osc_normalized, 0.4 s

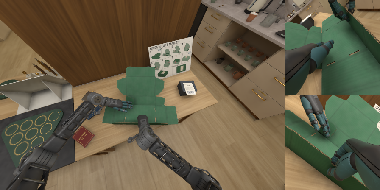R 388 11 830, 7 2 -100, 99 9 7, 0, tips 16 40 124, 21 52 125, 3 51 125, -12 49 121. L 500 179 802, 1 0 -100, -18 98 0, 28, tips 56 -104 74, 27 -144 97, 5 -150 106, -17 -145 98. Base. Head 0 60. Camera 227 0 1504, 50 0 -87, 0 -100 0

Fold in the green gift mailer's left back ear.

[-0.001, -0.006, -0.012, 0.000, 0.000, 0.000, 1.00, 0.000, 0.000, 0.000, 0.000, 0.000, 0.000, 0.000, 0.000, 0.000, 0.000, 0.000, 0.000, -0.056, 0.373, 0.000, 0.000, 0.000, 0.000, 0.44, 0.000, 0.000, 0.000, 0.000, 0.000, 0.000, 0.000, 0.025, 0.024, -0.003, -0.003, -0.009, 0.000, 0.000, 0.000, 0.000, 0.000]
